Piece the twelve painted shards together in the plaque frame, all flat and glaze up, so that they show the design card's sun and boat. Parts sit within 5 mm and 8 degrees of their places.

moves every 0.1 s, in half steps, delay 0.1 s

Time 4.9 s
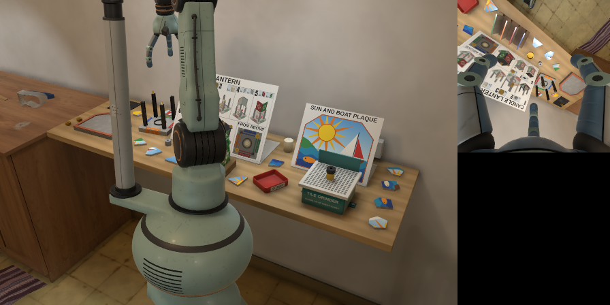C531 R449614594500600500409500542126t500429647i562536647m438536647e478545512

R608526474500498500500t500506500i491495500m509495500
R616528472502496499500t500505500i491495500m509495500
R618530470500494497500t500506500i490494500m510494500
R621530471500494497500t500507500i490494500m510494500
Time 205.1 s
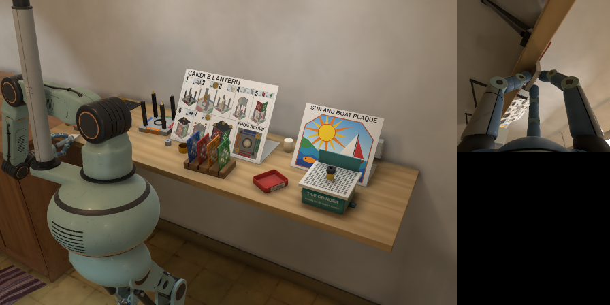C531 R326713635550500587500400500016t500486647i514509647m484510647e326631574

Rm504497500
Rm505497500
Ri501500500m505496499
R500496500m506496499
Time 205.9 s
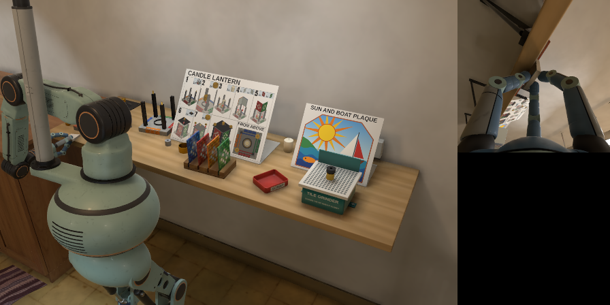C531 R326712635550500587500400500011t500485647i513508646m491507647e326630574

R498496501t500514493i490492494m513489491
Ri493493496m510489493
R500498500i494493496
Rm509488492
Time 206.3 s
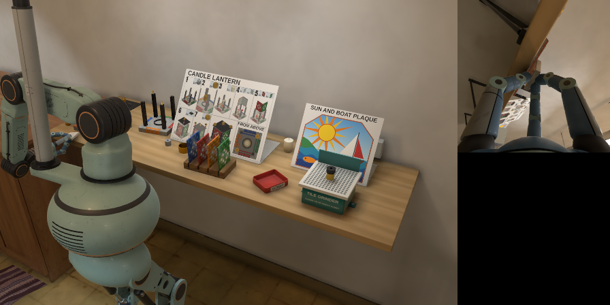C531 R326711635550500587500400500005t500486646i508506644m495506645e326629574

hold
hold
R500494500i494492495m508487492
R500488500
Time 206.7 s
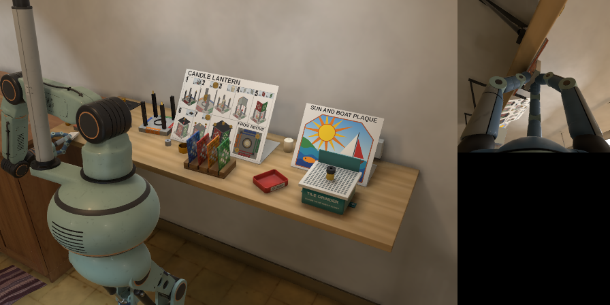C531 R326711635550500587500400500005t500486646i508506644m495506645e326629574

R503480500
R507474499i495492496m507486493
R514472501499500498500
R525474502497500497500
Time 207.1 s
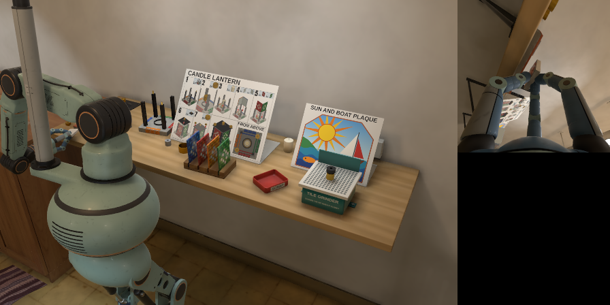C531 R327706635550500587500400500005t500486647i508506644m494506645e326624574

R539476504494500489500
R551482502488502479500t500515492i496492497
R556488498479502465500
R556490493468500451500i497493497m506486493
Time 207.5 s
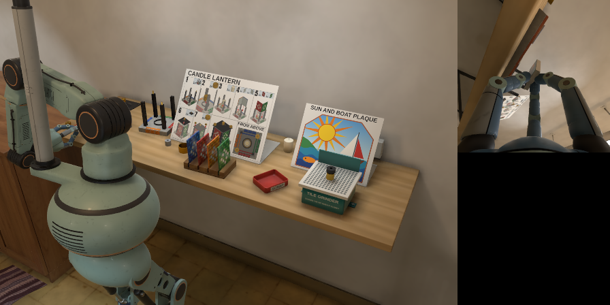C531 R337701636550501587489401508005t500486647i508505644m494505645e329617577

R552494488461498444500
R545496486457498442500
R541496484457496442500
R540496483459494443500
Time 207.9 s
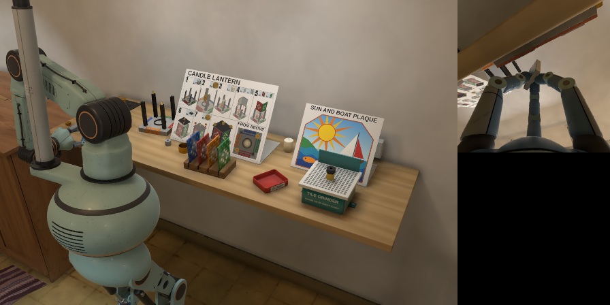C531 R347700633549507587450420534005t500486647i508505644m494505645e333611579

R541498484457492442500
R540500485457492445500i498492497
R538498487457490445500
R537498488457486445500
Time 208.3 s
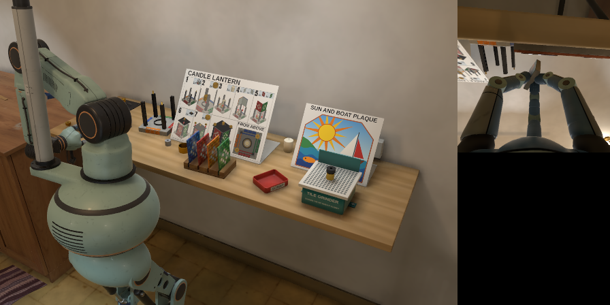C531 R356700629547515587421463549005t500486647i508505644m494505645e336604580

R536498491457484445500
R536498491459484443500
R536500491459482443500t500516491i499492497m505486493
R535502492460482445500
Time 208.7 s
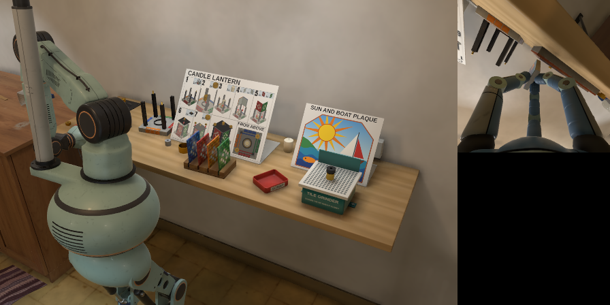C531 R364700627544524586410515542005t500486647i508505644m494505645e341598582

R535502492460480445500
R533500493461478446500
R529500494464478450500
R526500497466478453500
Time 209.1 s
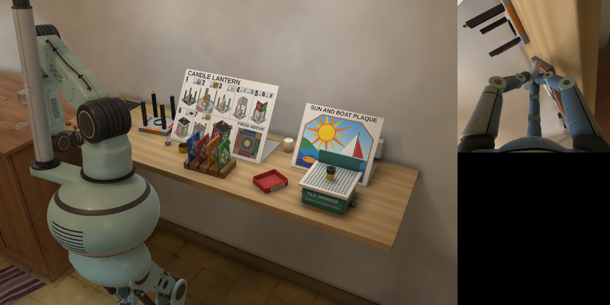C531 R371700625542533585421559516005t500486647i508505644m494505645e346593584

R523502497469478456500
R522502498471478459500
R520502499475480461500
R520504499479480465500
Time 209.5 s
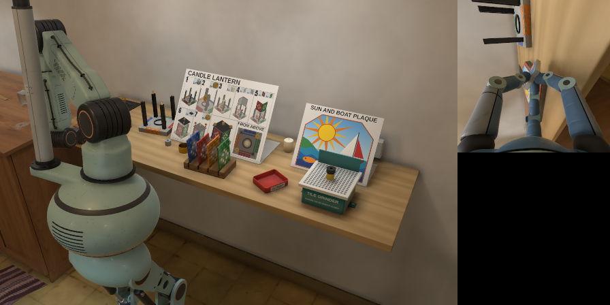C531 R376701624539539583444582487005t500486647i508505644m494505645e351590586

R518504500480482470500
R520504502480484472500
R517506502482486476500
R516508500487486477500
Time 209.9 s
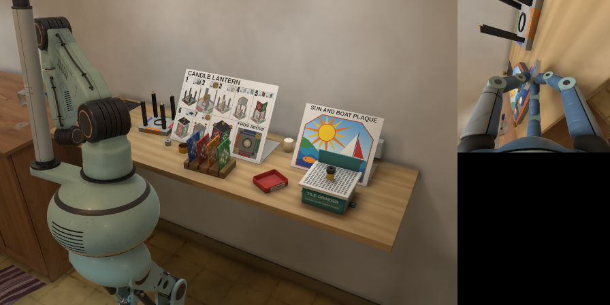C531 R380702624538544582466589468005t500486647i508505644m494505645e355588589

R514508501489488480500
R513508503491492486500
R510510502494496492500
R507510502497498497500
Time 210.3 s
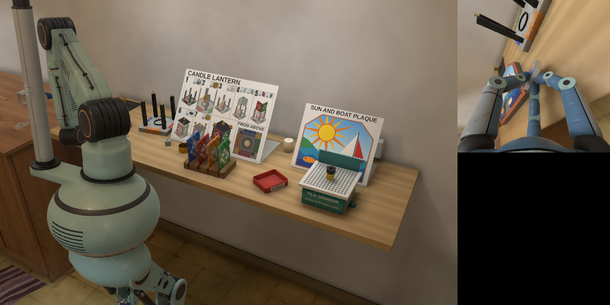C531 R383704624537546581480589459005t500486647i508505644m494505645e357589591

hold
hold
hold
R500504500
R500508500
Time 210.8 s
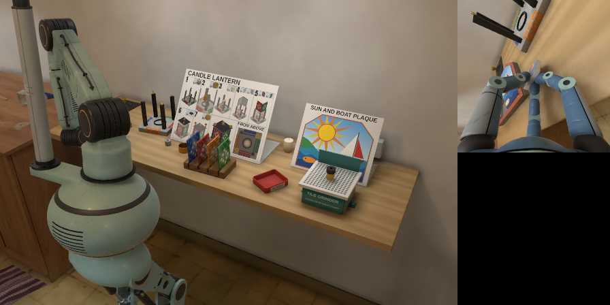C531 R384705625537546581481589458005t500486647i508505644m494505645e358590592

R498510501
R500508500
R500506500
R500504500
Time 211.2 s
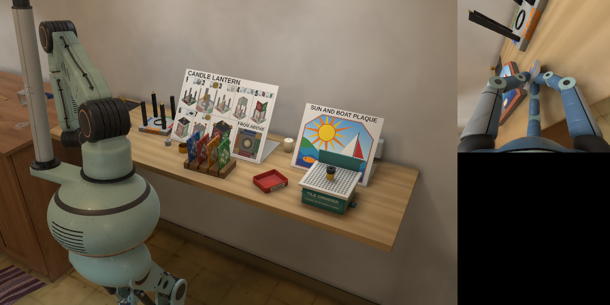C531 R384707625537546581481589458005t500486647i508505644m494505645e357593593

hold
hold
hold
Rt500509496i500496499m503494497
Rt500501500i499500500m501500500
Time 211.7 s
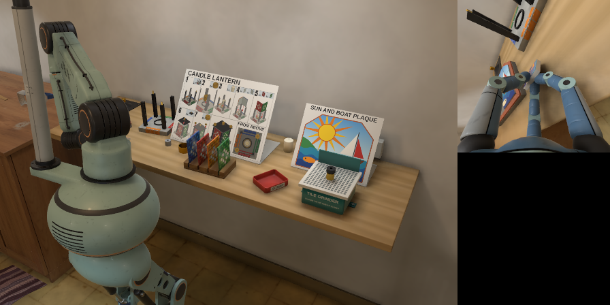C531 R384707625537546581481589458005t500486647i508505644m494505645e357593593

Rt500498500i502501500m498501500
Rt500496500i504502500m496502500
Rt500490499i511505501m486506500
Rt500481499i521511502m477511501
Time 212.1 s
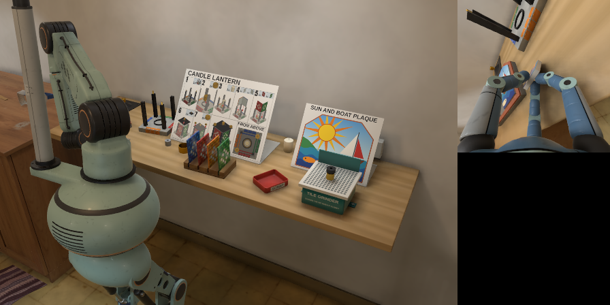C531 R384707625537546581481589458009t500483647i510506644m493507645e357593593

Rt500486500i517509502m482509501
Rt500493500m489505501
hold
Ri500500501
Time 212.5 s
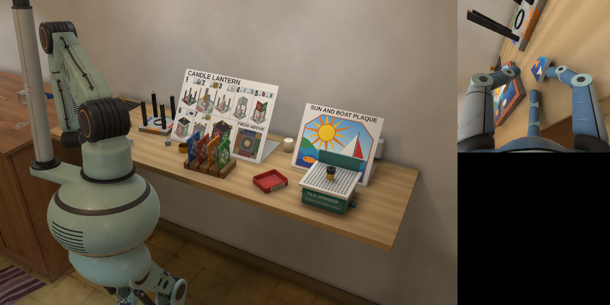C531 R384707625537546581481589458049t500466647i528516646m473516646e357593593

hold
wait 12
R499500496
R498500491
R495500488
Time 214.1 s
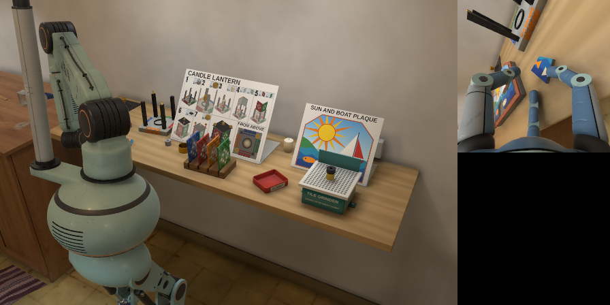C531 R383707624537546581481589458049t500467647i528516647m472516647e357593593

R493498485
R492496484
R492494484
R493490485
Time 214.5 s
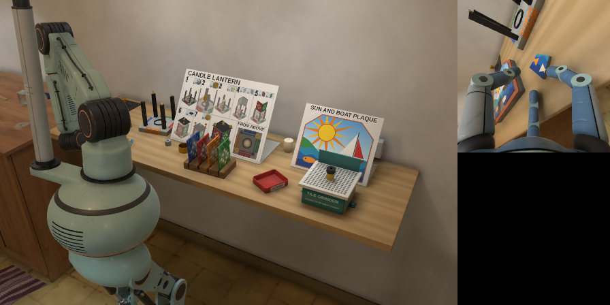C531 R382707621537546581481589458049t500467647i528516647m472516647e354593591

R497490490
hold
R499500498
hold
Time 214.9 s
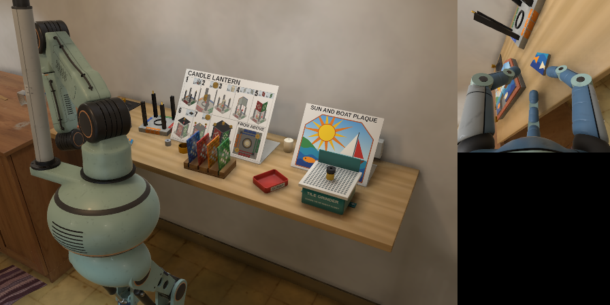C531 R381705619537546581481589458049t500467647i528516647m472516647e352591588

R500500500
R501492502501506502500t500497500i503502499m497502500
R501476502504516507500
R500470503507536518500t500498500
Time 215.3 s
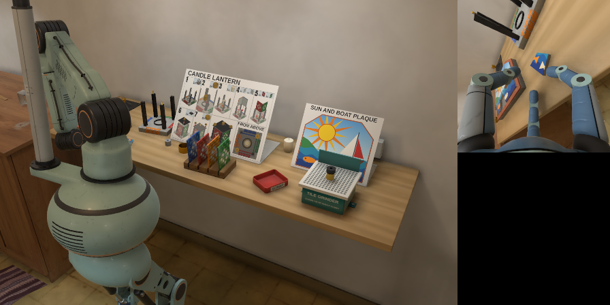C531 R381704619538545581480589459050t500466647i529516647m471517647e352590588

R498476504511560530500i501501500
R497482505516576536500
R497486505522584539500
R498486507526588541500
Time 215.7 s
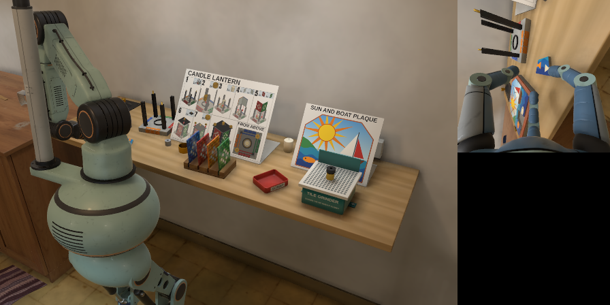C531 R382699620558548566451585481055t500464647i531518646m469518647e355582583

R502486509529588541500
R505488509532588539500
R506490508534588535500
R508490509534586532500
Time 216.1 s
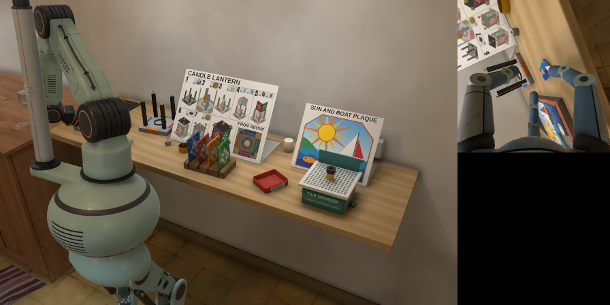C531 R382696620575558532434564540056t500464647i531518646m469518647e361578585

R508492509537588532500
R509496511538588531500
R510498512538588528500
R513500513537588526500
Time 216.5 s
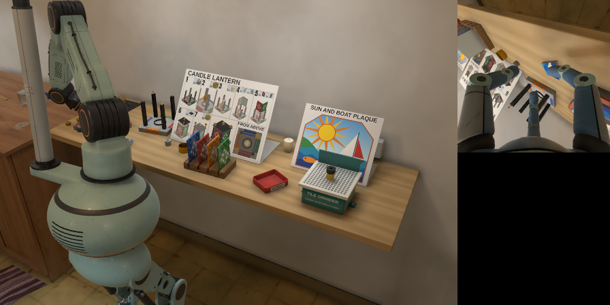C531 R384695621570571500467533589056t500464647i531518646m469518647e371576588

R516502516539590525500
R517504517537586524500
R518506519536586522500
R517506517536590522500
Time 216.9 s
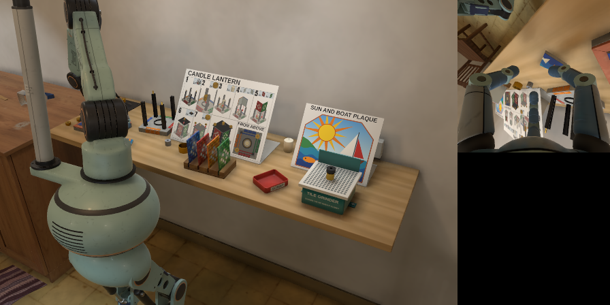C531 R386696624549585482529503596056t500464647i531518646m469518647e383572591

R516506516535590520500
R514508514535590520500
R512508511535588520500
R511508507532586520500
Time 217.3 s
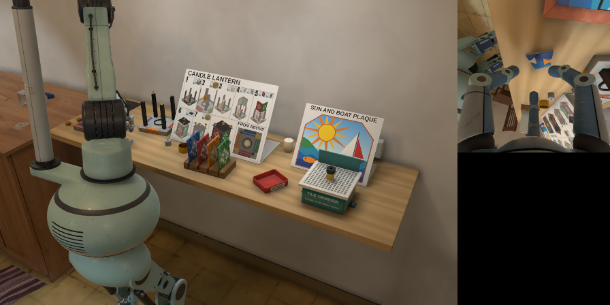C531 R389698628523596482583491555056t500464647i531518646m469518647e394568589

R508510504528576518500
R505516503523562515500
R503524503515544511500
R501530502509526508500
